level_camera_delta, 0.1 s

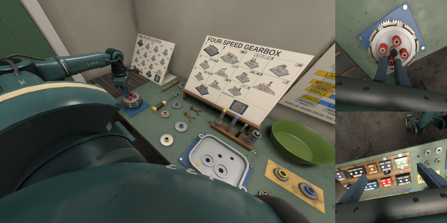R 438 135 -279, 0 100 0, -72 0 69, 110. L -240 400 527, -1 100 0, 3 0 -100, 17. Base. Head 44 46. Camera 487, 0 72 69, 100 0 0

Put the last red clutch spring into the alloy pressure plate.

R500500500 L500500500500500500515 B500500500
